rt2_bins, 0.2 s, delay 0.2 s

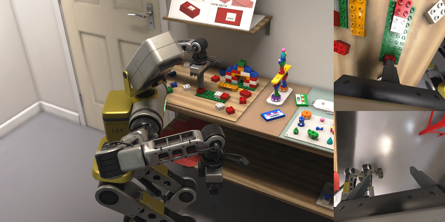R 291 -447 159, 0 0 -100, 0 -100 0, 110. L 248 378 56, 0 0 -100, -49 -87 0, 0. Base. Camera 278 -1372 1074, -10 83 -55, 99 7 -8

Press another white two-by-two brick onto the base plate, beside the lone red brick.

0 128 128 128 128 128 128 0 132 123 131 128 128 114 254 128 128 128
